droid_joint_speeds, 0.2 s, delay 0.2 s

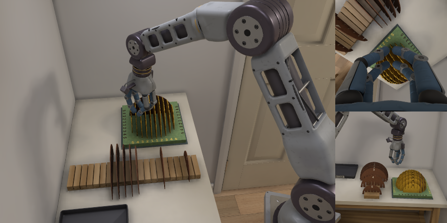R joints 27 30 91 3 54 -6, 848 -268 165, 9 0 -100, 92 -38 8, 4, tips 18 -10 147, 18 10 146, -18 10 146, -18 -10 146. Torso joints 352. Base. Camera 566 536 854, 17 -75 -64, -97 -23 0

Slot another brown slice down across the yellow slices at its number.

[-0.21, -0.11, 0.26, 0.06, -0.17, -0.55, 0.96, 0.000, 0.000, 0.000, 0.000, 0.000, 0.000, 0.000, 0.000, 0.000, 0.000, 0.000, 0.000, 0.000, 0.000, 0.000, 0.00]
